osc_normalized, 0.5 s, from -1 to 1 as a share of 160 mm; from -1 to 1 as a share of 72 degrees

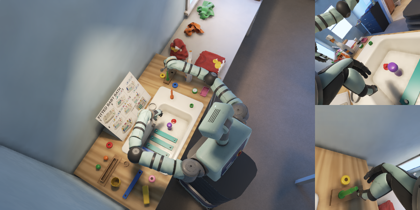R 711 -263 253, 0 0 -100, 87 -50 0, 31, tips 12 18 105, 18 61 105, 3 61 105. L 500 61 173, 0 0 -100, 0 100 0, 30, tips 12 -18 104, 18 -60 105, 3 -60 105. Base. Camera -29 454 1597, 37 -29 -88, -71 -70 -8

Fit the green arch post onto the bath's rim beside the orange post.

[-0.009, 0.005, -0.338, 0.000, 0.000, 0.000, 0.24, 0.000, 0.000, 0.000, 0.000, 0.000, 0.000, 0.000, 0.000, 0.000, 0.000, 0.000, 0.000, 0.000, 0.000, 0.000, 0.26, 0.000, 0.000, 0.000, 0.000, 0.000, 0.000, 0.000, 0.000, 0.000, 0.000, 0.000, 0.000]
